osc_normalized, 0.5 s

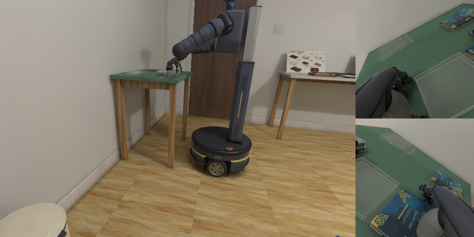R 521 -227 800, -3 23 -97, 94 34 5, 96, tips 18 -14 121, 24 128 112, 3 106 125, -12 102 123, -36 120 90. L 479 5 804, 6 -20 -98, -99 -16 -3, 44, tips 15 -6 124, 15 -88 126, 6 -44 74, -10 -40 66, -21 -39 60. Base. Camera -19 1538 956, 25 -91 -34, -96 -28 4

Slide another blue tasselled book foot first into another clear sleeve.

[-0.024, 0.126, -0.026, 0.007, 0.000, -0.007, -1.00, 0.000, 0.000, 0.000, 0.000, 0.000, 0.000, 0.000, 0.000, 0.000, 0.000, 0.000, 0.000, 0.000, 0.000, 0.000, -0.002, -0.003, -0.039, 0.000, 0.000, 0.000, 0.08, 0.000, 0.000, 0.000, 0.000, 0.000, 0.000, 0.000, 0.000, 0.000, 0.000, 0.000, 0.000, 0.000, 0.000, 0.000, 0.000, 0.000, 0.000]
